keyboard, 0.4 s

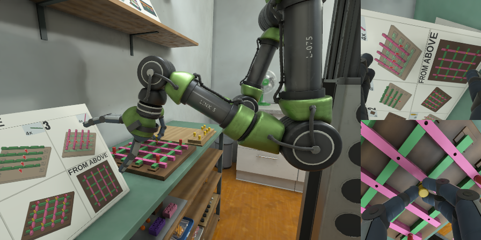R -110 248 819, 6 100 3, 92 -7 39, 2, tips 0 -10 145, 12 10 146, -12 8 147. L -193 170 477, -81 56 17, 55 83 -12, 126, tips 0 75 145, 12 -74 147, -12 -74 147. Base. Camera 336, 0 21 98, 100 0 0

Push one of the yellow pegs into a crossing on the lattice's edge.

R> a65 s62 i1 q1 l1 x2
